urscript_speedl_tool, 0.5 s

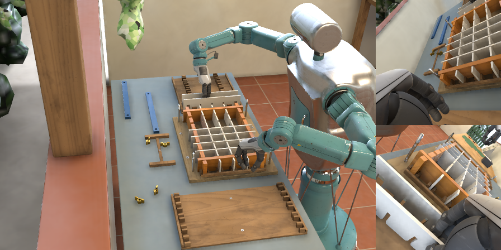R 97 1082 1820, 0 100 0, 17 0 -99, 0, tips 15 39 124, 24 54 125, 6 54 125. L 218 964 1180, 0 100 0, 76 0 -65, 16, tips 15 -31 124, 23 -62 126, 6 -62 126. Base. Camera 1933, 1 56 83, 100 -2 0

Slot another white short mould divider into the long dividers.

speedl(in_tool([0.000, 0.000, -0.038, 0.00, 0.00, 0.00]), a=5) # right
rq_move(254) # right
set_thumb([0.000, 0.001, 0.000]) # right
set_index([0.000, -0.004, 0.000]) # right
set_middle([0.000, 0.000, 0.000]) # right
speedl(in_tool([0.000, 0.000, 0.000, 0.00, 0.00, 0.00]), a=5) # left
rq_move(213) # left
set_thumb([0.000, 0.000, 0.000]) # left
set_index([0.000, 0.000, 0.000]) # left
set_middle([0.000, 0.000, 0.000]) # left
set_base([0.000, 0.000, 0.000])
